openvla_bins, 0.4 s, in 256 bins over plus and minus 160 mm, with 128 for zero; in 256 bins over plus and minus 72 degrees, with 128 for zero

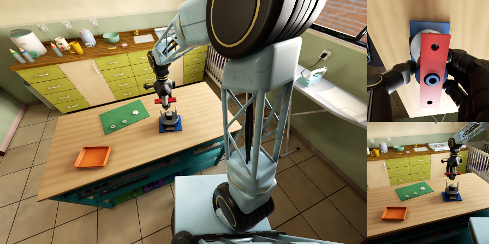R -108 -114 794, 0 61 80, -12 -79 60, 48, tips 0 -31 175, 30 24 176, 0 40 178, -30 25 176. Camera 784, 0 -61 -79

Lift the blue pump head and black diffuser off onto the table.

74 141 114 128 128 128 56 128 128 128 128 128 128 128 128 128 128 128 128
